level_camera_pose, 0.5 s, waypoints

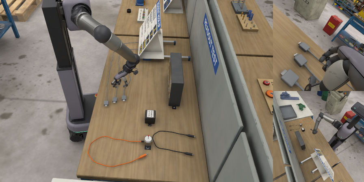R -101 1068 1097, 2 94 -33, -99 -2 -13, 24, tips 13 14 91, 14 65 92, 5 37 62, -8 34 56. Base. Camera 1135, 0 71 71, 100 0 0
R475767524502594467401498487024t500500500i500500500m500500500r500500500 B500500500

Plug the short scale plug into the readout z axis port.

R468772520497596473401500513024
